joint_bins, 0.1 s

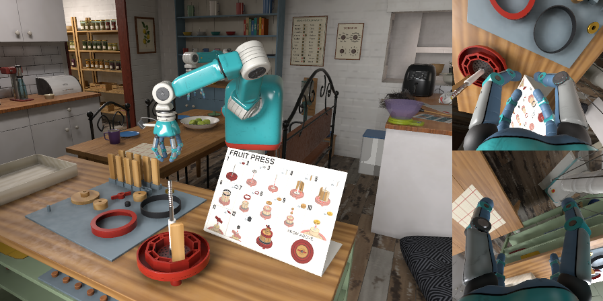R joints 103 78 -82 115 -67 90 147, 393 -281 319, 0 0 -100, 0 100 0, 126, tips 0 -73 123, 72 0 123, 0 72 123, -72 0 123. L joints 37 134 -58 112 -58 67 -53, 245 591 260, 0 1 -100, 71 -71 0, 32, tips 0 22 123, 23 0 123, 0 -23 123, -22 0 123. Torso joints 513. Base. Camera -120 1608 632, 16 -94 -31, -99 -16 0

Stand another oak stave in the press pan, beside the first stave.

128 128 128 128 128 128 128 255 128 128 128 128 128 128 128 128 128 128 128 128 125 118 142 136 120 131 144 63 128 128 128 128 128 128 128 128 128 128 128 128 128 128 128 128
